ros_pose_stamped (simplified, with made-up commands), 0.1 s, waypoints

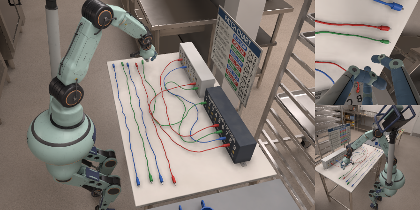R 422 338 77, 16 39 -91, 33 85 42, 29, tips 0 28 103, 17 9 147, -17 10 146. Base. Camera 132 -1050 1037, 18 71 -68, 97 -24 0
pose: {position: {x: 0.4223, y: 0.3380, z: 0.0772}, orientation: {x: 0.181, y: 0.960, z: 0.210, w: 0.045}}
gripper: {position: 0.0286}
thumb: {thumb_x: 0.0000, thumb_y: 0.0284, thumb_z: 0.1025}
index: {index_x: 0.0166, index_y: 0.0093, index_z: 0.1468}
middle: {middle_x: -0.0170, middle_y: 0.0096, middle_z: 0.1465}
base: {forward: 0.0000, left: 0.0000, turn_left: 0.000}

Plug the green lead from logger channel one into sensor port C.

pose: {position: {x: 0.4121, y: 0.3648, z: 0.0751}, orientation: {x: 0.147, y: 0.965, z: 0.215, w: 0.036}}
gripper: {position: 0.0289}
thumb: {thumb_x: 0.0000, thumb_y: 0.0283, thumb_z: 0.1020}
index: {index_x: 0.0169, index_y: 0.0092, index_z: 0.1469}
middle: {middle_x: -0.0170, middle_y: 0.0095, middle_z: 0.1467}
base: {forward: 0.0004, left: 0.0000, turn_left: -0.001}
